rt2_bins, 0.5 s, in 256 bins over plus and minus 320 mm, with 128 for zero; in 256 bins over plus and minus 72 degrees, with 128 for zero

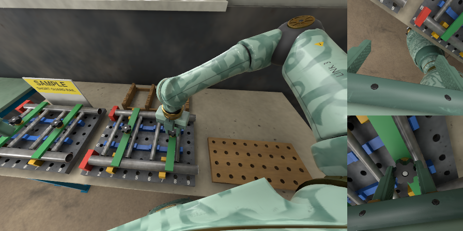R 387 -82 107, 0 1 -100, -55 -83 -1, 35. L 347 332 327, 0 -1 -100, 0 -100 1, 110. Base. Head -15 51. Camera 141 -20 522, 61 -16 -77, -26 -97 0

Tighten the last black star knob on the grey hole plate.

0 128 128 128 128 128 128 148 128 128 128 128 128 128 0 128 128 128 128 128
